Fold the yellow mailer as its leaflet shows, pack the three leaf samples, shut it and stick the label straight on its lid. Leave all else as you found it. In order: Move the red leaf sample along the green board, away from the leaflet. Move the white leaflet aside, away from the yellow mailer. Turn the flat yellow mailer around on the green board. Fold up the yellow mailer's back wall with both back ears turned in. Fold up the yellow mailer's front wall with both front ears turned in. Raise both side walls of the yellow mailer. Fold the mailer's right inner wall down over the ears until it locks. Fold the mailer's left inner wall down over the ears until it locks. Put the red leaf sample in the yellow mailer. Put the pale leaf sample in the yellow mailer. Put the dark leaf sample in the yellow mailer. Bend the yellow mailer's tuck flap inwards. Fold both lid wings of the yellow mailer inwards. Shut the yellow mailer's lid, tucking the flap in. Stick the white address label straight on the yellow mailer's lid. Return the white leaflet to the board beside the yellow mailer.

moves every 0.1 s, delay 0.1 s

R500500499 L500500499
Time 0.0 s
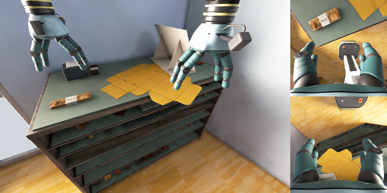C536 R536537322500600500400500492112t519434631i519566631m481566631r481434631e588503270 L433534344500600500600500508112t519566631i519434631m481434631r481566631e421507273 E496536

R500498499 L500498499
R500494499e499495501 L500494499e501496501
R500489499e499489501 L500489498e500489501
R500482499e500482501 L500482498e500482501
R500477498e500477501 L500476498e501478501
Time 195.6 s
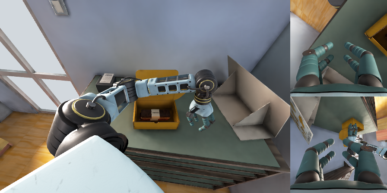C546 R625569288449557564421499438020t519482631i519518631m481517631r481482631e607559195 L561618322516597480441526576026t519521631i519479631m481479631r481521631e478584341 E552546

B504493538
B505491547
B506490556
B507489563
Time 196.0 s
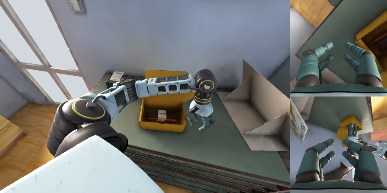C546 R625569288449557564421499438020t519482631i519518631m481517631r481482631e607559195 L561618322516597480441526576026t519521631i519479631m481479631r481521631e479584341 E552546

B508489569
B508488573
B508487577
B509486579
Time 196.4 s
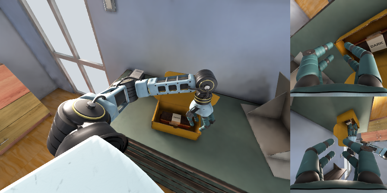C546 R625569288449557564421499438020t519482631i519518631m481517631r481482631e607559195 L561618322516597480441526576026t519521631i519479631m481479631r481521631e478584341 E552546

L499499499 B509487579
B509487577
B508487575
B508488571
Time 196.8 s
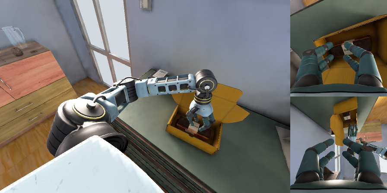C546 R625569288449557564421499438020t519482631i519518631m481517631r481482631e607559195 L561618322516597480441526576026t519521631i519479631m481479631r481521631e478584341 E552546

B508489566
B507490559
B505491551
B504493543
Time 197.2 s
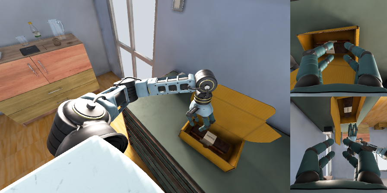C546 R625569288449557564421499438020t519482631i519518631m481517631r481482631e607559195 L561618322516597480441526576026t519521631i519479631m481479631r481521631e478584340 E552546

B504494534
B503496523
B501498512
hold
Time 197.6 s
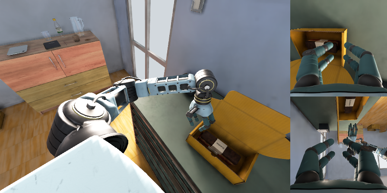C546 R625569288449557564421499438020t519482631i519518631m481517631r481482631e607559195 L561618322516597480441526576026t519521631i519479631m481479631r481521631e478584340 E552546

R498499499
hold
hold
hold
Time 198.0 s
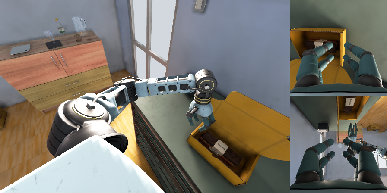C546 R625569288449557564421499438020t519482631i519518631m481517631r481482631e607559195 L561618322516597480441526576026t519521631i519479631m481479631r481521631e479584341 E552546

E493500
E473498
E441495
E408493
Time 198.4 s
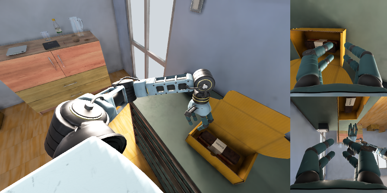C546 R623569293446557562424499436020t519482631i519518631m481517631r481482631e608559199 L558618324516597480438526574026t519521631i519479631m481479631r481521631e475584340 E550546

E383491
E370490
E372490
E389491
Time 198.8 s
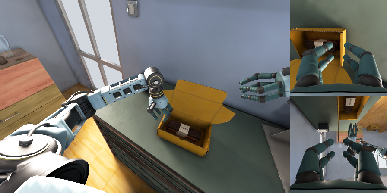C544 R584570340425557533459499409020t519482631i519518631m481517631r481482631e612560249 L512619339523597489412526540026t519521631i519479631m481479631r481521631e430585318 E524544

E420494
hold
hold
hold
